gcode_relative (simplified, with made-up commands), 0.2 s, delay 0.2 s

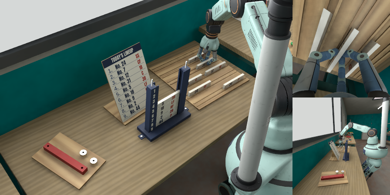R 526 -302 28, 0 1 -100, 100 -1 0, 7, tips 0 -17 146, 7 6 144, -7 6 144. Base. Camera -317 796 1036, 55 -47 -69, -62 -78 3

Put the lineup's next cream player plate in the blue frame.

G91 G1 X-3.0 Y7.5 Z28.5 A-0.3 B0.4 C0.5 S0.0
M100 (index) 1.1 -1.4 -0.7
M100 (middle) -1.1 -1.4 -0.7
